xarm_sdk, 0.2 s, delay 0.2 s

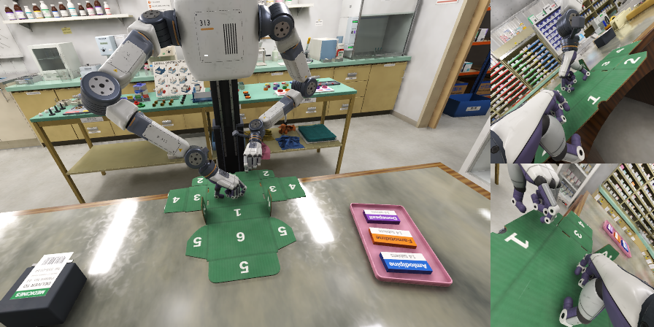R 380 -23 -1, 7 0 -100, 8 100 0, 30, tips 16 16 107, 16 78 107, 7 44 74, -10 40 66, -21 39 59. L 230 65 6, 41 -13 -90, -86 27 -43, 30, tips 16 -15 107, 16 -78 108, 6 -43 74, -9 -41 66, -21 -39 60. Base. Camera 1041 -15 569, -84 7 -53, 12 99 -5
right.set_servo_cartesian([380.2, -23.4, -0.7, 179.8, 3.9, 175.2])
right.set_gripper_position(264)
right.move_thumb(16.4, 16.0, 107.0)
right.move_index(16.3, 77.6, 107.1)
right.move_middle(6.5, 43.9, 74.3)
right.move_ring(-9.7, 40.1, 65.8)
right.move_little(-21.3, 38.7, 59.2)
left.set_servo_cartesian([230.4, 64.8, 6.1, -154.7, -0.2, -107.7])
left.set_gripper_position(269)
left.move_thumb(15.7, -15.5, 107.0)
left.move_index(16.1, -78.5, 107.6)
left.move_middle(6.1, -43.3, 74.5)
left.move_ring(-9.5, -40.5, 66.0)
left.move_little(-21.0, -39.0, 59.6)
base.move(0.0, 0.0, 0.0)

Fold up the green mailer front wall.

right.set_servo_cartesian([380.4, -24.7, -14.1, 180.0, 3.9, 175.2])
right.set_gripper_position(269)
right.move_thumb(15.9, 15.4, 107.1)
right.move_index(16.6, 77.5, 107.6)
right.move_middle(6.5, 44.1, 73.8)
right.move_ring(-10.0, 40.2, 65.6)
right.move_little(-20.6, 39.0, 58.8)
left.set_servo_cartesian([266.3, 65.8, 37.0, -150.4, -0.1, -107.7])
left.set_gripper_position(271)
left.move_thumb(15.9, -15.2, 107.5)
left.move_index(15.7, -77.8, 107.6)
left.move_middle(6.2, -43.1, 73.7)
left.move_ring(-9.5, -40.6, 66.1)
left.move_little(-20.7, -38.9, 59.6)
base.move(0.0, -0.1, 0.0)
